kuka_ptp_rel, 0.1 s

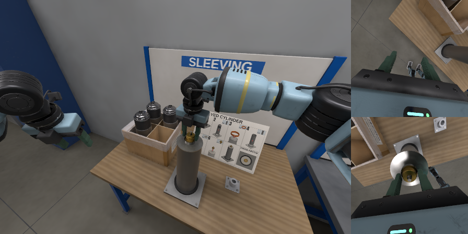R joints 113 17 -97 81 -79 88 -87, 508 -61 1091, 1 -1 -100, -49 -87 0, 42. L joints 97 66 -67 122 85 -100 60, 420 323 1135, 26 3 -97, 11 -99 0, 66. Torso joints 500. Base. Camera 126 0 1442, 82 0 -57, 0 -100 0

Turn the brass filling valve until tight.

R: PTP_REL {A1 -0.42, A2 -0.21, A3 0.64, A4 -0.46, A5 -0.28, A6 0.68, A7 -11.60}
